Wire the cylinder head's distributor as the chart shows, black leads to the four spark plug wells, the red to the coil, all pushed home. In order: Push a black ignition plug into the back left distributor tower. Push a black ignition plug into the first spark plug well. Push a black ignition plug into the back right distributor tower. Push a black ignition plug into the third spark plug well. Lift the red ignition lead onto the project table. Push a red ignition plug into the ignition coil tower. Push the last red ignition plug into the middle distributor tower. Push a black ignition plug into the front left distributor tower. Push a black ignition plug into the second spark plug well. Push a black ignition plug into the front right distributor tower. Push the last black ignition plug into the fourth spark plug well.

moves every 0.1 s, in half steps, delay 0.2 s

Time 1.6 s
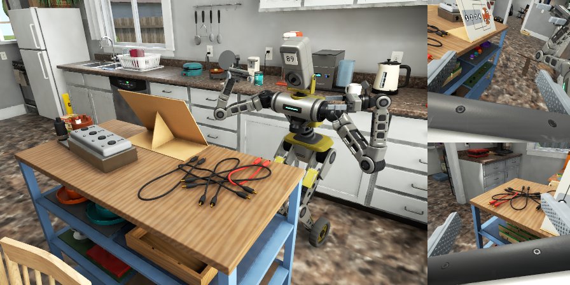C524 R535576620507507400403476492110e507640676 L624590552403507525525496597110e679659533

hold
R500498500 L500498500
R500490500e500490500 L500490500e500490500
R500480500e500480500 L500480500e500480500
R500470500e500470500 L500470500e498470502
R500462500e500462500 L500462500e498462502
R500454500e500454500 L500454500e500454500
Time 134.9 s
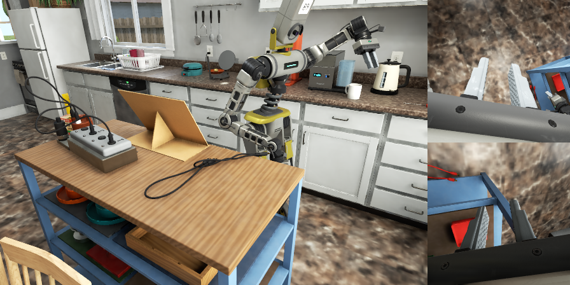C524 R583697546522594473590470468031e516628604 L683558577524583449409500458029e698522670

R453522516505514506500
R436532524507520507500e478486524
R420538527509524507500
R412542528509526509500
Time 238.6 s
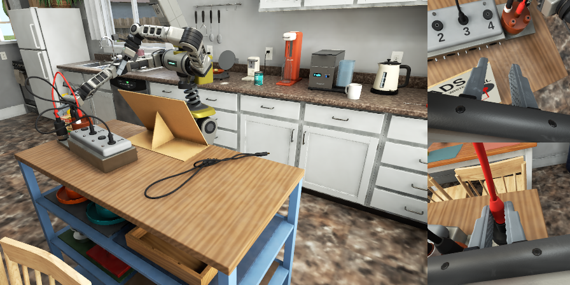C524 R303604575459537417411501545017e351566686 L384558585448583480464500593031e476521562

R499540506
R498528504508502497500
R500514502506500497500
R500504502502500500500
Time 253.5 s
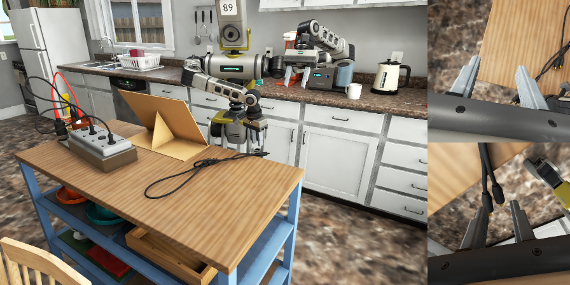C524 R547631534516599504443505582028e474559559 L571558495472583452414500551050e639541562

R523534528475492484500
R518532519483492487500
R511530507489494493500
R504526496 L500500500
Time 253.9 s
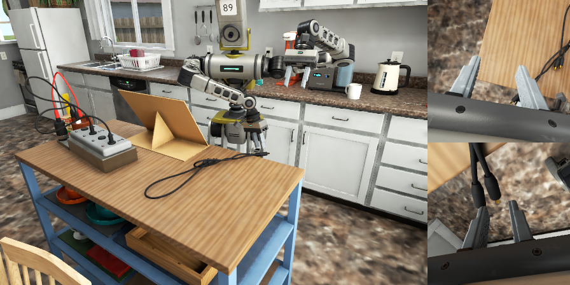C524 R552639540527596487440527575027e471559559 L571558495472583452414500551050e639541562

R501522492
R499518492
R499518492
R499516492
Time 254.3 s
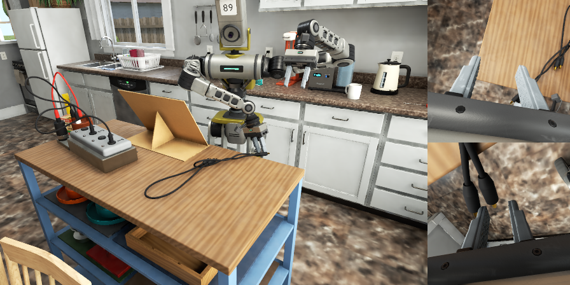C524 R553644540530594484439532572027e472562559 L571558495472583452414500551050e639541562

R497512492
R493506491
R487502489
R485498489
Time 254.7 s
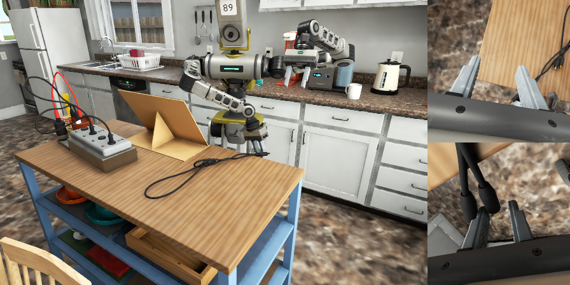C524 R553648539530594484439532572027e472565559 L571558495472583452414500551050e639541562

R487494491
R489494493
R491496493
hold
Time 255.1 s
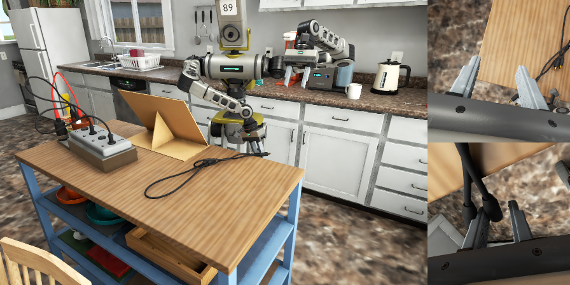C524 R550648537530594484439532572027e470564559 L571558495472583452414500551050e639541562

hold
R500500500
hold
R500500500498500500494
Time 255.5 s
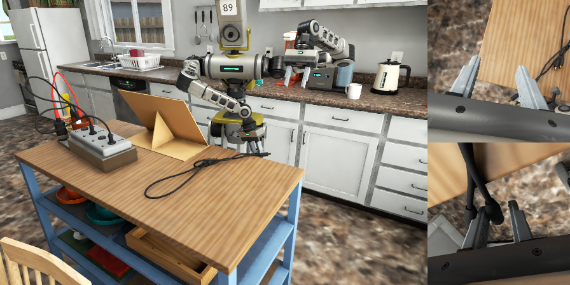C524 R549647536530594484439532572027e469564559 L571558495472583452414500551050e639541562

R502498498
R504494496498498500500
hold
R500498498
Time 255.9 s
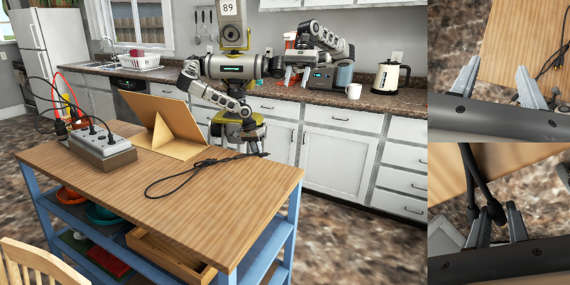C524 R549647535530594483439533572021e469564559 L571558495472583452414500551050e639541562

hold
R500500500500500500478
hold
R500500500
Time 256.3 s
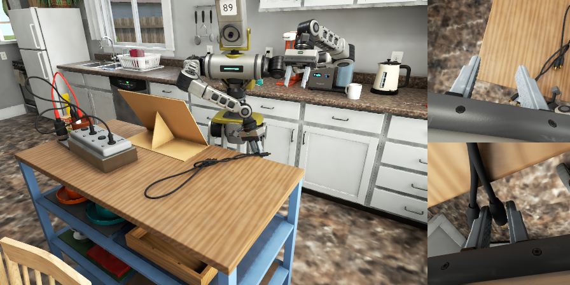C524 R549646535530594483438533571021e469564559 L571558495472583452414500551050e639541562

hold
hold
hold
R495490494498500502500
R489478487496498504500
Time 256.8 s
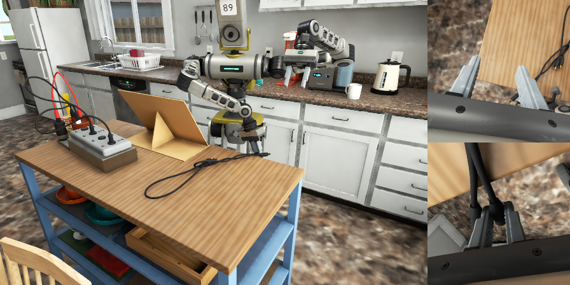C524 R550646535530594483438533571016e469564559 L571558495472583452414500551050e639541562

R480458476494496505500
R473442468492494505500e480452502
R464426461491494507500 Le500494504
R458418458489494509500
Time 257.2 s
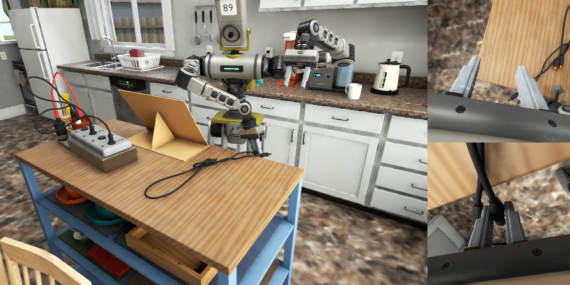C524 R547642532528594481436533569016e468560559 L571558495472583452414500551050e639541562

R450414458489492509500
R447414465491492509500
R443414469491494509500
R441414471491494509500
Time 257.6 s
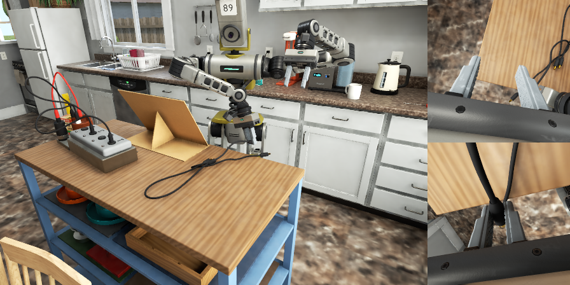C524 R539625524524594475431535563016e461548560 L571558495472583452414500551050e639540562

R441414473491494507500
R441414473491494507500
R439414471491494509500
R439414471491494509500
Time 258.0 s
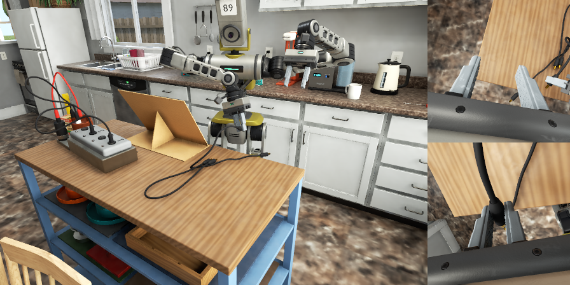C524 R526606517520593469426535557016e452538565 L571558495472583452414500551050e639540562

R446412475489492509500
R452412476487492511500
R464406481483488514500
R476402484480486518500
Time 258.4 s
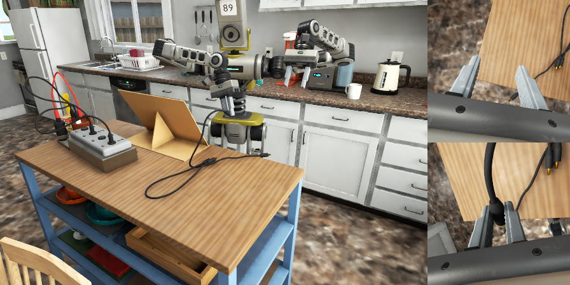C524 R514587511517591463421535551016e444530570 L571558495472583452414500551050e639540562

R491398489474482522500e510446527
R503394494470480523500e517444529
R508394497470480523500e517448529
R508398497470482523500
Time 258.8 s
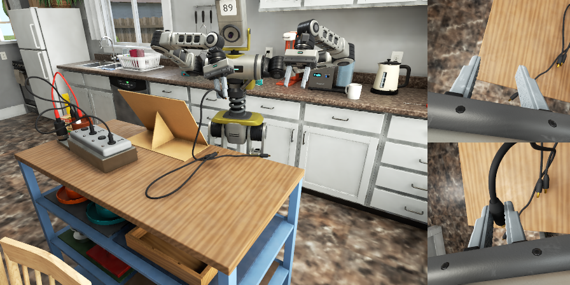C524 R508567508510587451412531537016e443521576 L571558495472583452414500551050e639540562

R510404497474482520500
R510414501478484518500
R508424501481488516500
R508430503483490514500
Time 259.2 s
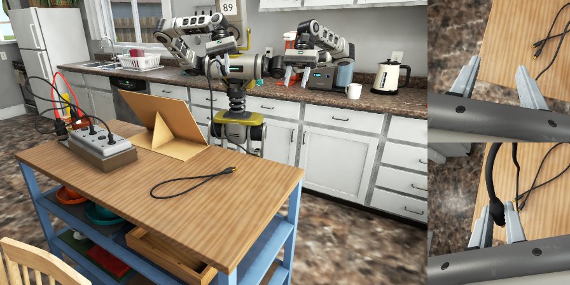C524 R510545507505576435404522518016e447511582 L571558495472583452414500551050e639540562

R510434505487492511500
R510436505487492509500
R508436505487492509500
R508436505487490509500
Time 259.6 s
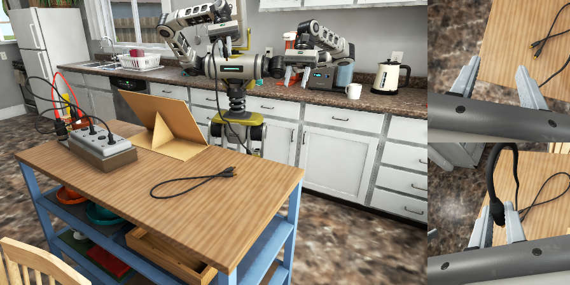C524 R512529508504568427401514508016e450506585 L571558495472583452414500551050e639540562

R510436505487490509500
R510438505485492511500
R508444505487492509500
R507452505489494507500
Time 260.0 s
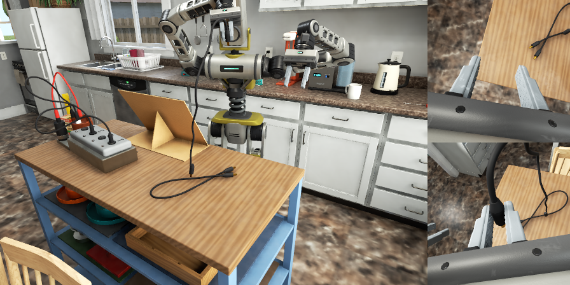C524 R514515509505561421400507500016e452503588 L571558495472583452414500551050e639540562

R504466504492496505500
R504478502494496505500
R502488500
hold
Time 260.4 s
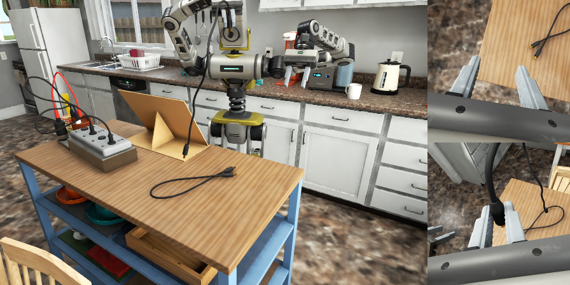C524 R516505510505555417400501495016e454500590 L571558495472583452414500551050e639540562

hold
hold
hold
R500500500
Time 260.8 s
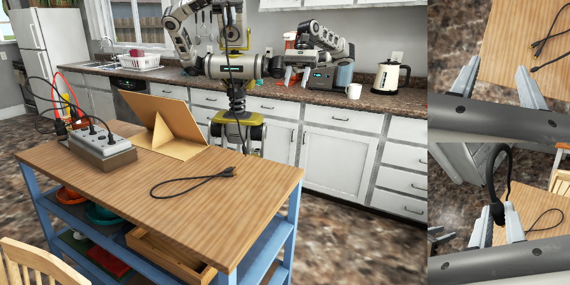C524 R516504510505554416400500494016e455500591 L571558495472583452414500551050e639540562

hold
hold
hold
hold
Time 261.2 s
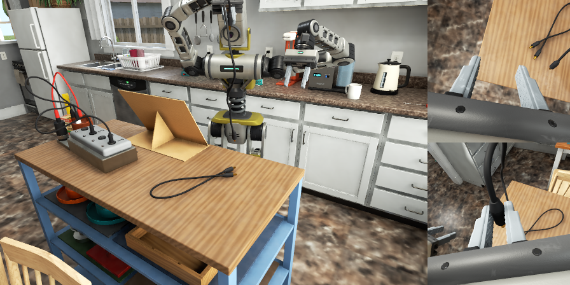C524 R516504510505554416400500494016e455500591 L571558495472583452414500551050e639540562

hold
hold
hold
hold
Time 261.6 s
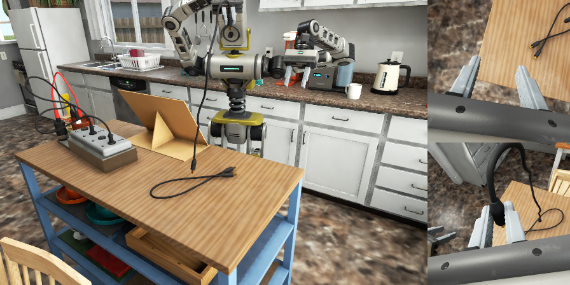C524 R516504510505554416400500494016e455500591 L571558495472583452414500551050e639540562

hold
hold
hold
hold
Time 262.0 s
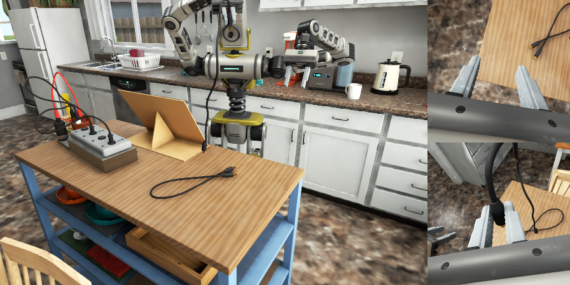C524 R516504510505554416400500494016e455500591 L571558495472583452414500551050e639540562

hold
hold
hold
hold
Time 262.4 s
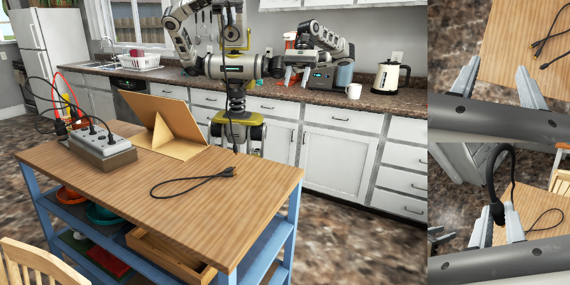C524 R516504510505554416400500494016e455500591 L571558495472583452414500551050e639540562

hold
hold
hold
hold
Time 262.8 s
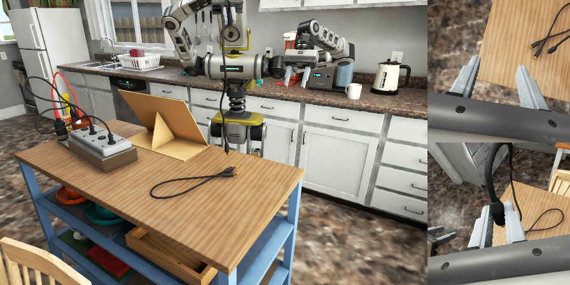C524 R516504510505554416400500494016e455500591 L571558495472583452414500551050e639540562

hold
hold
hold
hold
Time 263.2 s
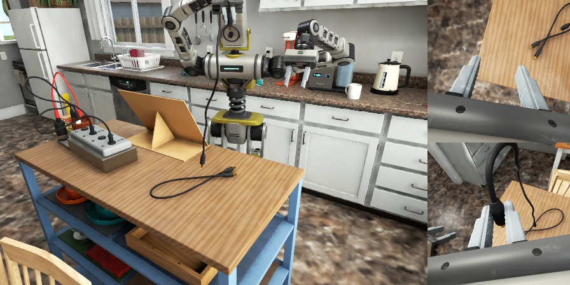C524 R516504510505554416400500494016e455500591 L571558495472583452414500551050e639540562

hold
hold
hold
hold
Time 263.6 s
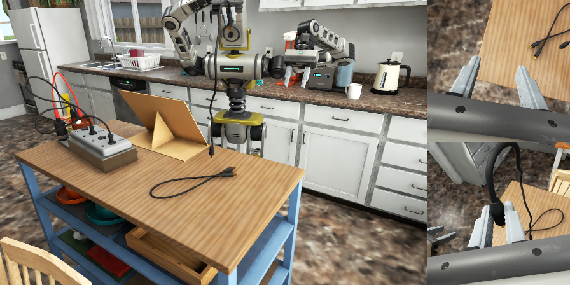C524 R516504510505554416400500494016e455500591 L571558495472583452414500551050e639540562

hold
hold
hold
hold
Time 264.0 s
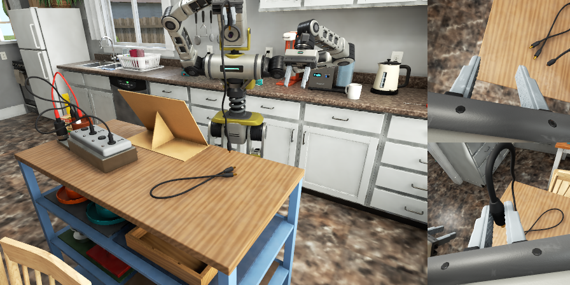C524 R516504510505554416400500494016e455500591 L571558495472583452414500551050e639540562

hold
hold
hold
hold
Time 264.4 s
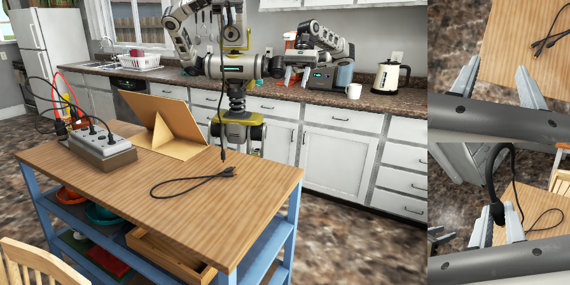C524 R516504510505554416400500494016e455500591 L571558495472583452414500551050e639540562

hold
hold
hold
hold
